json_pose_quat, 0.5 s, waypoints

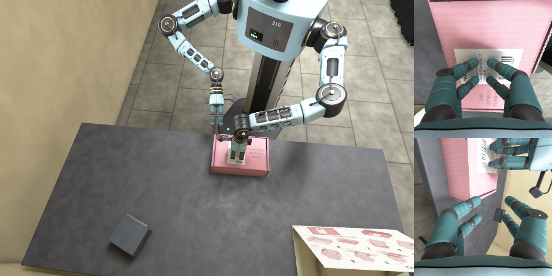R 474 -10 878, 71 49 -51, 42 29 86, 39, tips 19 -11 131, 19 45 131, -19 44 131, -19 -10 132. L 532 138 843, 4 2 -100, -88 -47 -5, 13, tips 19 14 131, 19 -15 131, -19 -14 131, -19 14 131. Base. Camera 954 301 1807, -37 -29 -88, -57 82 -3
{"right": {"position": [0.474, -0.010, 0.878], "rotation": [0.230, 0.406, 0.768, 0.438], "gripper": 0.039, "thumb": [0.019, -0.011, 0.131], "index": [0.019, 0.045, 0.131], "middle": [-0.019, 0.044, 0.131], "ring": [-0.019, -0.010, 0.132]}, "left": {"position": [0.532, 0.138, 0.843], "rotation": [0.019, -0.857, 0.515, -0.013], "gripper": 0.013, "thumb": [0.019, 0.014, 0.131], "index": [0.019, -0.015, 0.131], "middle": [-0.019, -0.014, 0.131], "ring": [-0.019, 0.014, 0.131]}, "base": [0.000, 0.000, 0.000]}

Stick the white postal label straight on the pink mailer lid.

{"right": {"position": [0.507, -0.057, 0.882], "rotation": [0.220, 0.400, 0.778, 0.432], "gripper": 0.037, "thumb": [0.018, -0.010, 0.130]}, "left": {"position": [0.532, 0.138, 0.835], "rotation": [0.013, -0.856, 0.516, -0.010], "gripper": 0.012, "thumb": [0.019, 0.015, 0.131], "index": [0.019, -0.016, 0.131], "ring": [-0.019, 0.015, 0.132]}, "base": [0.000, 0.000, 0.001]}
